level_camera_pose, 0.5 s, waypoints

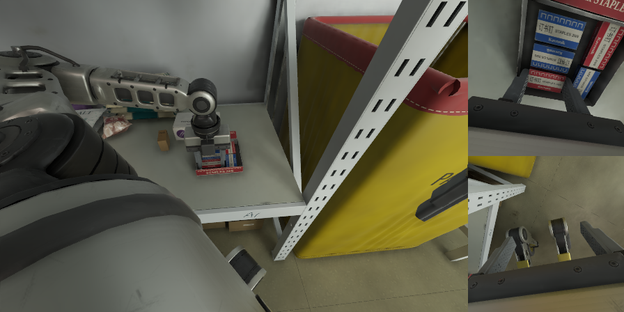R 271 192 55, 0 100 0, 69 0 -73, 110. L -67 387 348, 0 100 0, 99 0 11, 55. Base. Head 47 46. Camera 920, 0 72 70, 100 0 0
R568548264500600500569500427110 L483597337500600500599500511055 B500500500 E500500

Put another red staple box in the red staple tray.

L483597337500600500599500511065
